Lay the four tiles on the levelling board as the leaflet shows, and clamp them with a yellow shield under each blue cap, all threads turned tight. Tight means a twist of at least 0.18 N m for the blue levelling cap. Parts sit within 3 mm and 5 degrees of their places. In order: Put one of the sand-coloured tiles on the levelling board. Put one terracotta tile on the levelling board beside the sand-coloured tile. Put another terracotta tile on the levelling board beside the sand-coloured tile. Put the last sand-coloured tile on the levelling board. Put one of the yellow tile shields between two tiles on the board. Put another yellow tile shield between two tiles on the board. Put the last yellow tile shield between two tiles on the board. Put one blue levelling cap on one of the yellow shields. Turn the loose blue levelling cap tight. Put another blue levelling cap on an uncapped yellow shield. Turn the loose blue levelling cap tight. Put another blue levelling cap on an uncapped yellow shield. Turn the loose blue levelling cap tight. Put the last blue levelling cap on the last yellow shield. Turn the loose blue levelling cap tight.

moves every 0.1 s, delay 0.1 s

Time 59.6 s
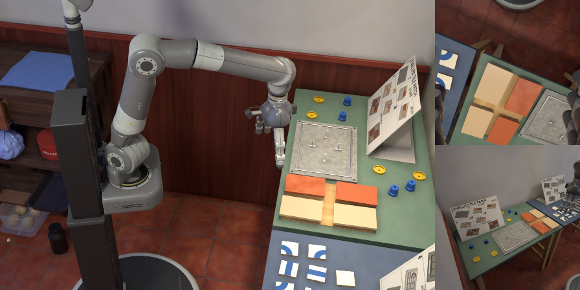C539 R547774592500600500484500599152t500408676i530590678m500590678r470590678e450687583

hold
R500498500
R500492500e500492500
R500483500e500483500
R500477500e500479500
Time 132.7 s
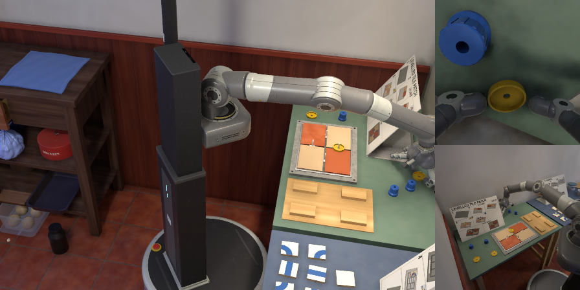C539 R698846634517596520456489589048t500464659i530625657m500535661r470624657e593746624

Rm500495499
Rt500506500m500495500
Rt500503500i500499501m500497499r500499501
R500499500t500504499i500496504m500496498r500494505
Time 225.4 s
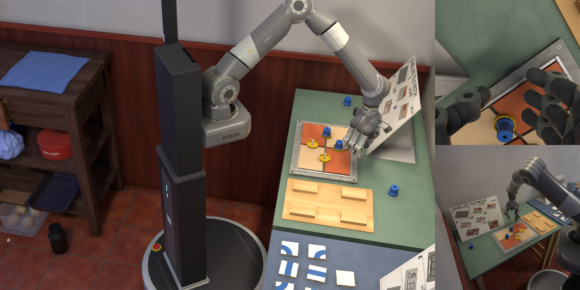C539 R642824648499600500428499431042t500466676i530531678m500531678r470531678e570699690

R526500459500450499500
R526500460500450499500
R526499460500450499500
R525500460500451499500
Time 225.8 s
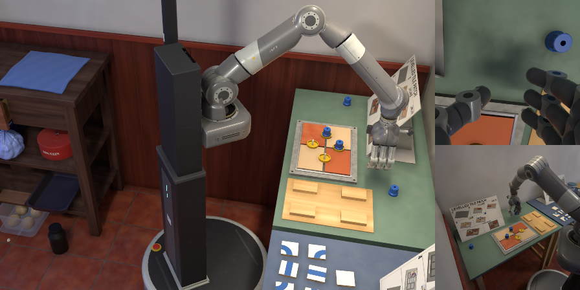C539 R654824630499600500497500400042t500466676i530531678m500531678r470531678e579701669

R524500461500452499500
R522502465500456500500
R519507471500464500500
R513512480500475499500
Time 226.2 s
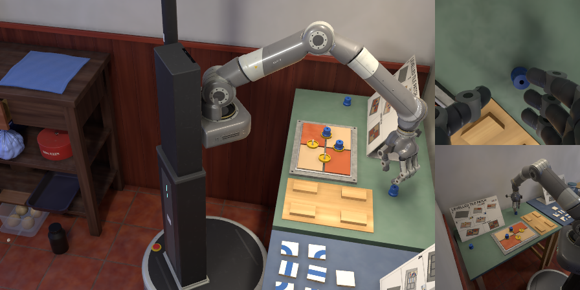C539 R664825614499600500563500422042t500466676i530531678m500531678r470531678e585708651

R505515491500489499500
R501512498
R500506501500500499500
hold
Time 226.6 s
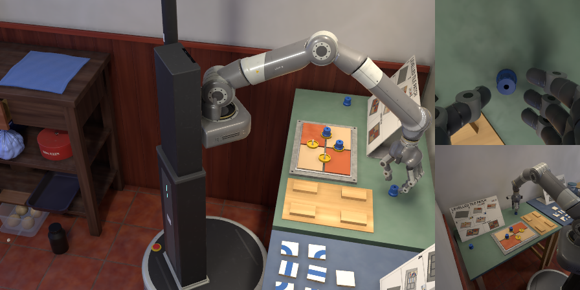C539 R667831610499600500574500433042t500466676i530531678m500531678r470531678e588714645

hold
hold
R500505501
R499511501
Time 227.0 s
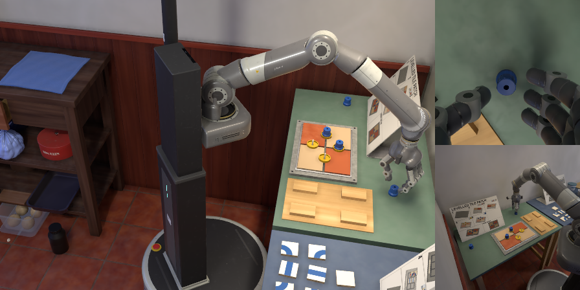C539 R667831610500600500574500433042t500466676i530531678m500531678r470531678e588714645

R499516501
R500518500
R500515500
R500510500
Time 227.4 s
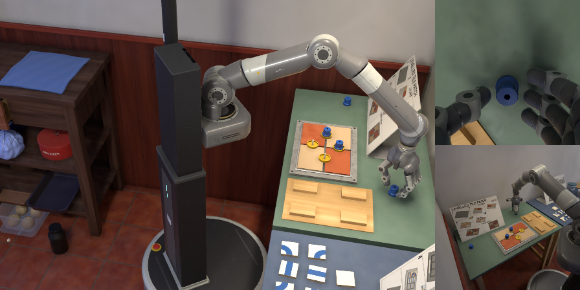C539 R667838610500600500574500433042t500466676i530531678m500531678r470531678e589717645

R499505500500500500500
hold
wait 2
Rt500508500i500492500m500492500r500492500
Rt500512500i500488500m500488500r500489500
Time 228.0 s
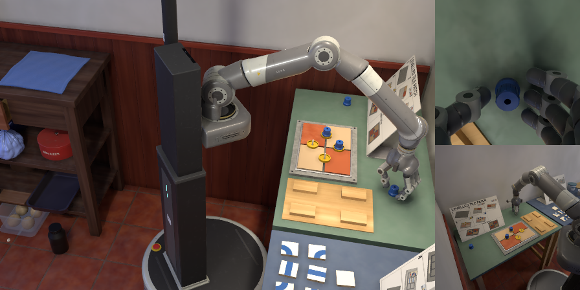C539 R666840610500600500574500433042t500466676i530531678m500531678r470531678e590718644

Rt500502500i500500501m500499500r500499500
Rt500507498i500497499m500496499r500496499
Rt500515494i500493497m500492497r500493497
Rt500526490i500485496m500485496r500485496
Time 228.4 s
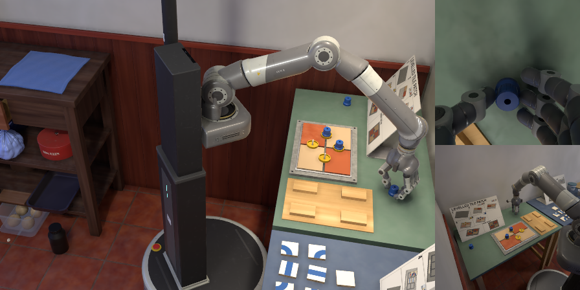C539 R666840610500600500574500433029t500473676i530526678m500525678r470525678e590718644

Rt500524490i500487496m500484495r500487496
Rt500520492m500481494
R500496500t500515494i500496499m500476492r500496499
R500489500t500511497i500499501m500478494r500499501
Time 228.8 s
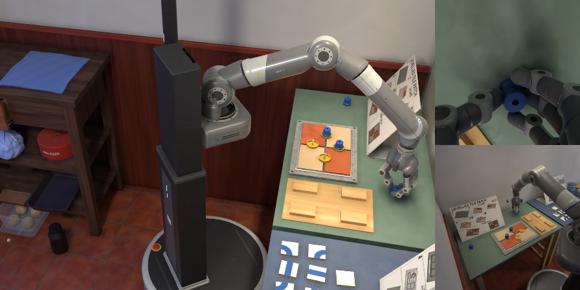C539 R666840610500600500574500433023t500484672i530511674m500530679r470511674e590718645

R500478500500499500500t500509497i500501501m500480494r500501501
R499467501500498500500t500507498i500502501m500481495r500502501
R493465505500488500500t500505498i500503501m500483495r500504501
R484470512500470501500t500502500i500504502m500484496r500504502
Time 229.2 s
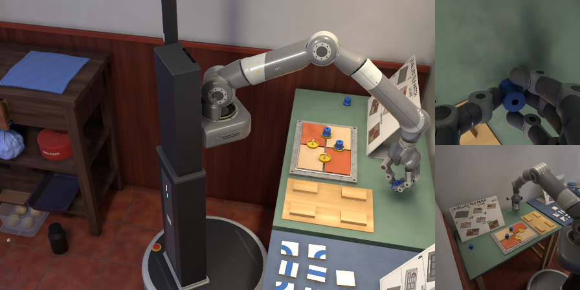C539 R666830610500600500575500434023t500483674i530511675m500529679r470510674e587713645

R477480517500457501500t500502500i500504502m500486497r500504502
R474492520500451500500t500502499i500504501m500487496r500503501
R473499520500449500500t500503499m500488497r500503501
R473500521500449501500t500502499i500503501m500490497
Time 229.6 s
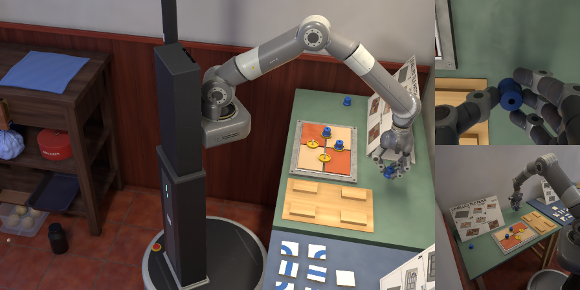C539 R657822617501600500599499488024t500479675i530515676m500527679r470515676e578699645

R473499521500449501500t500504499m500488497
R473500521500449501500t500505498i500501500
R473500520500450501500t500506498i500499500
R474500520500450501500t500507498r500499500
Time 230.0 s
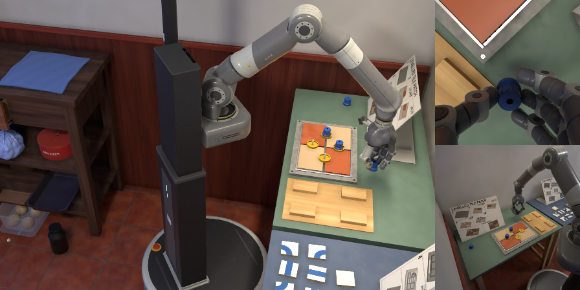C539 R645822626501600500578500563024t500477676i530518677m500525679r470517677e570690642

R474500520500449501500
R473500521500449500500
R473499520500450500500
R473499520500449501500t500506498m500490497
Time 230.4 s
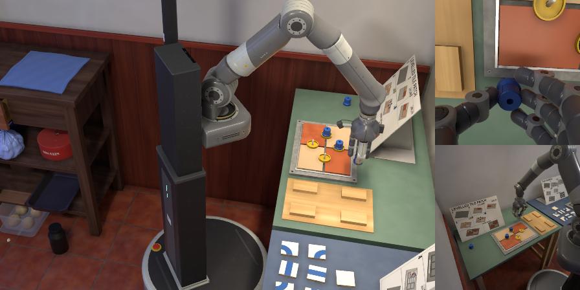C539 R633822635501600500510500599024t500478676i530517677m500525679r470516677e562683638

R473500520500449501500
R474500520501450501500t500505499r500501500
R473500520501450501500
R474500520500451500500
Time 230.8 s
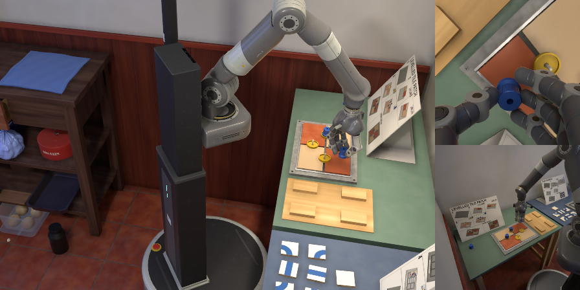C539 R621822644501600500437500577024t500478676i530517677m500525679r470516677e555679635

R476501518500455500500i500501500
R480502515500462501500t500504498m500491497
R486506511500473501500
R493511506500485500500r500501500
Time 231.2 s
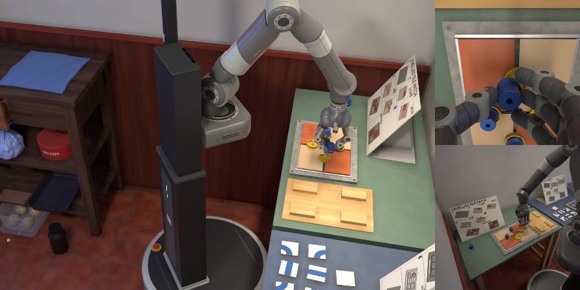C539 R610822652500600500402500519025t500477676i530517677m500525679r470517677e550676634

R497510503501494501500t500506498m500490497r500500501
R499504501t500508498i500498500m500489497r500499500
R500500500500500500500t500510497i500498499m500488496r500497499
R499500500r500498499
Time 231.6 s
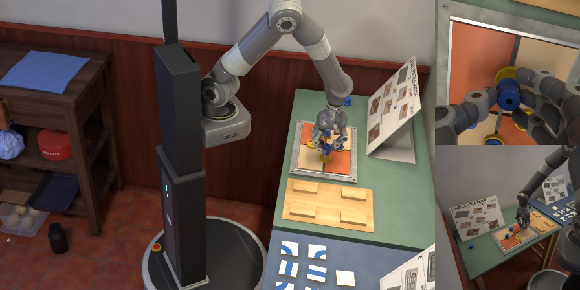C539 R608825654499600501400499504024t500477676i530518677m500525679r470517677e552678633

Rt500508498m500489497
R500502499t500506498
R500504499i500501500m500489497r500501500
R499508500i500501501m500490497
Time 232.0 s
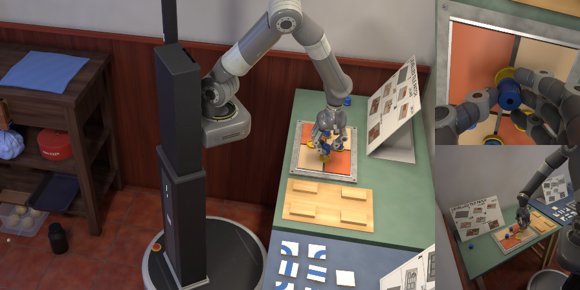C539 R608826654500600500400500504024t500478676i530516676m500525679r470515677e552678633

R499511500t500505499
R500510500m500489497
R500508499
R500505500i500501500m500490497
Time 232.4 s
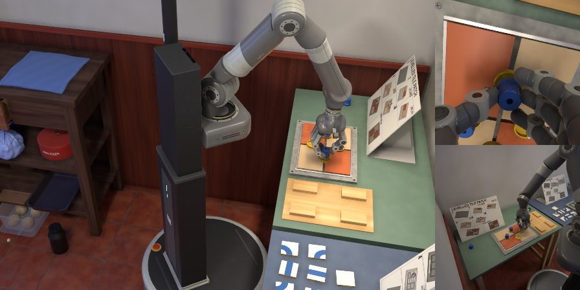C539 R608830654500600500400500504025t500477676i530517677m500525679r470516677e555680633

Rt500505498m500491497r500501500
hold
Ri500501500m500492498r500501501
Rm500491497
R500501500500512500500t500508498i500499500m500490497r500499500
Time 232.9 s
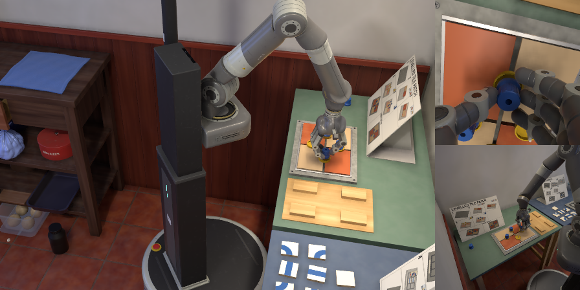C539 R608831654500600500400500504024t500477676i530518677m500524678r470517677e556680633

R500501500500533500500
R499501499500547500500
R499501500500551500500
R499501500500552500500
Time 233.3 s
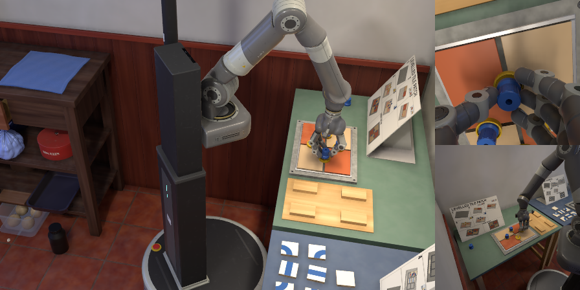C539 R608831654500600501416500554024t500477676i530517677m500524678r470516677e556679636

R499501500500552500500t500506498m500491498
R499501500500552501500
R499501500500551501500t500505498i500501500r500501500
R500501501500551500500
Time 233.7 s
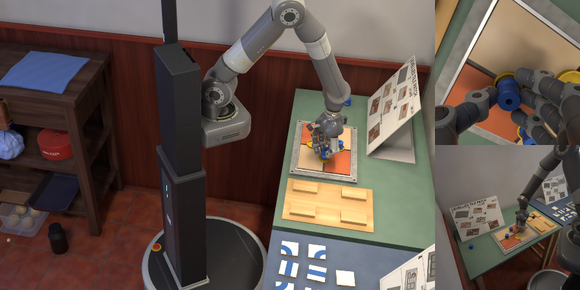C539 R608831653500600501479499598024t500477676i530517677m500525679r470516677e556678644

R500500501500552500500
R500501500500552500500t500506498m500490497
R500501500499551500500t500508498i500499500r500499500
R500500501500551501500t500509498m500489497r500498500
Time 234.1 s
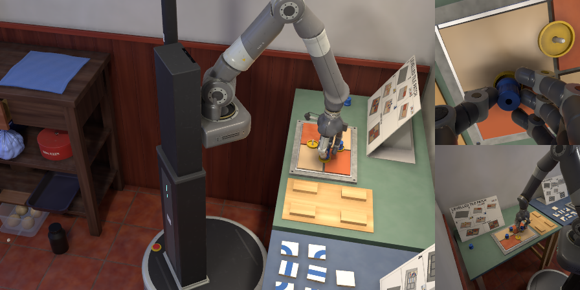C539 R608831654500600500555500583024t500477676i530518677m500524679r470517677e556678651

R500501500500551500500
R500501500500551500500
R501501501500551500500t500507498m500491498r500501500e501502522
R501501500500551501500t500505498i500501500
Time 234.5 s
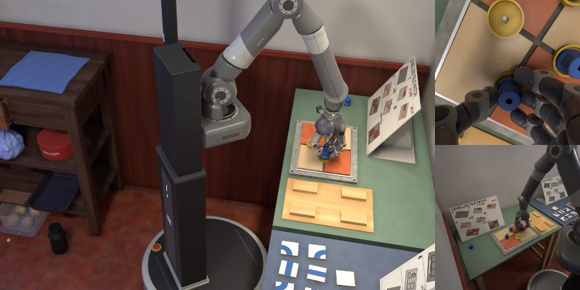C539 R607831654500600501598500519024t500477676i530517677m500524679r470515677e556678659

R501501500500550501500t500504498m500492497r500502500
R501501500499550500500t500504499m500492498
R500501500499551500500i500501500
R500501500500551500500t500508498i500499500m500492498
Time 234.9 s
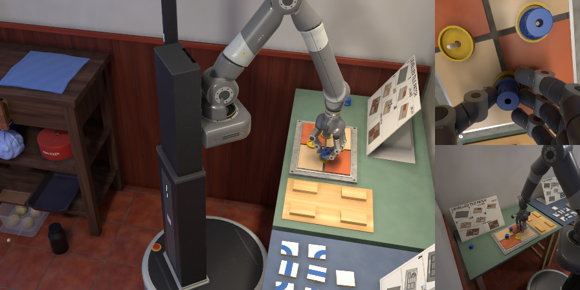C539 R608831654500600500583500444025t500476676i530518677m500524678r470517677e557679668

R500501500500551500500t500509497m500491497r500499500
R500501500500550500500
R500501500500551500500
R501501499500551501500t500507498
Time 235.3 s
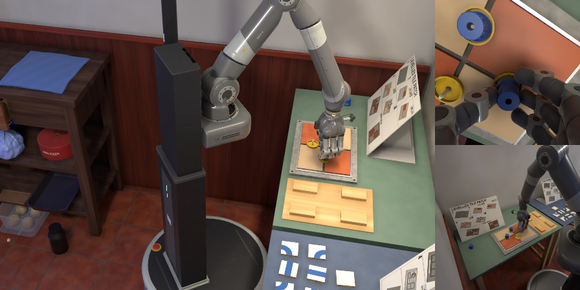C539 R608832654500600501518501402024t500477676i530517677m500524678r470516677e557681677

R500501499500550501500
R500501499499550500500i500501500m500491498
R500501499499551500500
R500501499500551500500
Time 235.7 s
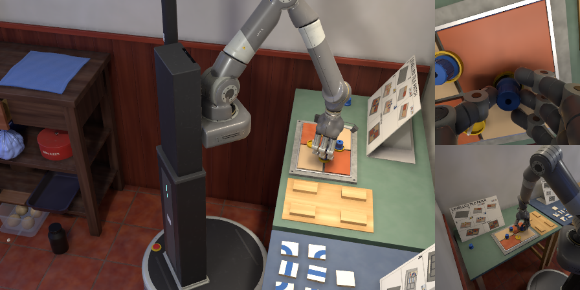C539 R608832654500600501443500418024t500476676i530517677m500524678r470516677e557685688

R500501499500550500500
R500501499500550501500t500506498r500501500
R500501500500551501500
R500502500500551500500
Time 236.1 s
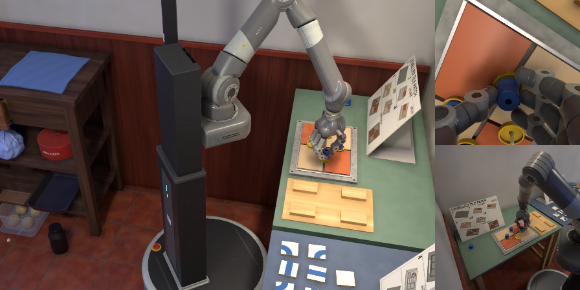C539 R608832654500600501401500483024t500476676i530518677m500524679r470517677e557692699

R499502500500550500500
R500501500500539500500
R500501500500518500500
R500501500500504500500t500507498i500499500r500499500
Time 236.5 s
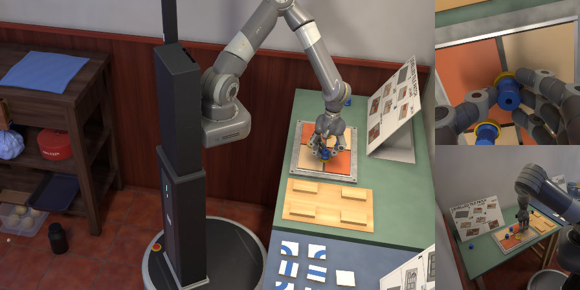C539 R608832654500600500411500546025t500477676i530518677m500524679r470517677e557700710

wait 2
Rt500503499m500495499
Rt500499500i500501500m500499500r500501500
Rt500498500i500502500m500501500r500502500
Rt500497500i500504500m500503500r500504500
Rt500496500i500505500m500504500r500505500
